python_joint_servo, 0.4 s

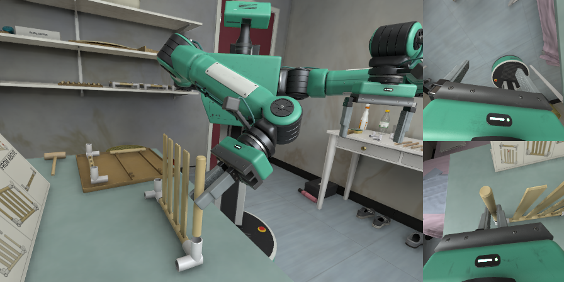R joints 98 -11 -123 53 -109 90 -63, 769 -3 138, 47 -62 -63, -79 -62 1, 14. L joints 102 65 -90 111 98 -98 46, 523 356 236, 0 0 -100, 0 -100 0, 110. Torso joints 553. Base. Camera 1106 66 327, -96 -16 -25, -18 98 7
right.servo_j([1.711, -0.196, -2.144, 0.917, -1.900, 1.569, -1.092])
right.gripper.move(0.014)
left.servo_j([1.780, 1.139, -1.574, 1.938, 1.719, -1.711, 0.809])
left.gripper.move(0.110)
torso.move(0.553)
base.move(0.000, 0.000, 0.000)

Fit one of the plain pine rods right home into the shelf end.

right.servo_j([1.659, -0.191, -2.112, 0.904, -1.964, 1.570, -1.091])
right.gripper.move(0.007)
left.servo_j([1.778, 1.138, -1.576, 1.936, 1.717, -1.709, 0.808])
torso.move(0.554)
